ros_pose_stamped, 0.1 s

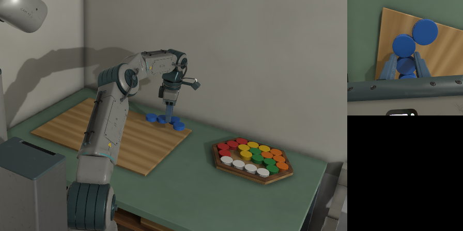R 716 122 75, -1 1 -100, -94 -35 0, 33. Base. Camera -707 -567 901, 80 38 -46, 46 -88 8
pose: {position: {x: 0.7156, y: 0.1220, z: 0.0746}, orientation: {x: -0.821, y: 0.571, z: 0.007, w: 0.004}}
gripper: {position: 0.0328}
base: {forward: 0.0000, left: 0.0000, turn_left: 0.000}

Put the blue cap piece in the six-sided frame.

pose: {position: {x: 0.7118, y: 0.0920, z: 0.0755}, orientation: {x: -0.893, y: 0.451, z: 0.003, w: 0.003}}
gripper: {position: 0.0271}
